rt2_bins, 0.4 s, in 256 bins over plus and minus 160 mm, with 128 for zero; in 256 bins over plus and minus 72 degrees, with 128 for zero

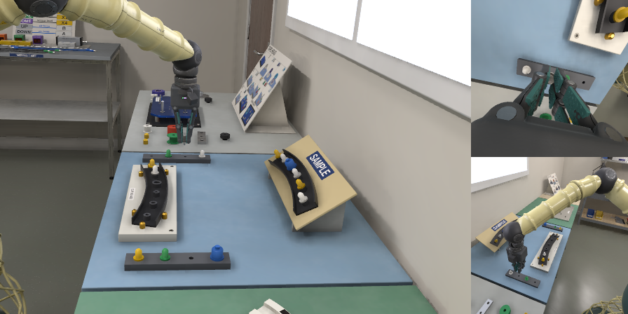R 685 311 945, 1 -1 -100, -95 -30 0, 10. Camera 1125 -988 1391, -20 92 -35, 97 23 6

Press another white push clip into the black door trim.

0 136 56 139 128 128 128 239
